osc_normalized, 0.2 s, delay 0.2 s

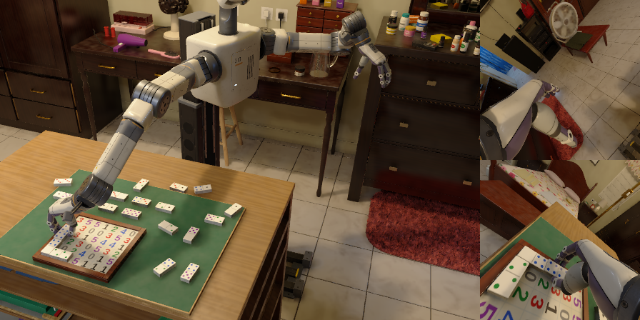R 110 -876 864, -14 -6 -99, -94 -31 15, 25, tips 14 26 124, 24 65 125, 6 65 125, -10 43 56, -22 42 51. L 569 214 1110, 0 0 -100, -100 0 0, 96, tips 15 12 123, 21 -106 124, 4 -106 125, -13 -107 122, -28 -104 102. Base. Camera 1151 -1399 1814, -50 67 -55, 80 60 2

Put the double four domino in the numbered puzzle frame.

[0.000, 0.000, 0.000, 0.000, 0.000, 0.000, 0.45, -0.006, -0.052, 0.012, 0.001, 0.031, 0.006, 0.000, 0.032, 0.006, 0.000, 0.000, 0.000, 0.000, 0.000, 0.000, 0.000, 0.000, 0.000, 0.000, 0.000, 0.000, -1.00, 0.000, 0.000, 0.000, 0.000, 0.000, 0.000, 0.000, 0.000, 0.000, 0.000, 0.000, 0.000, 0.000, 0.000, 0.000, 0.000, 0.000, 0.000]
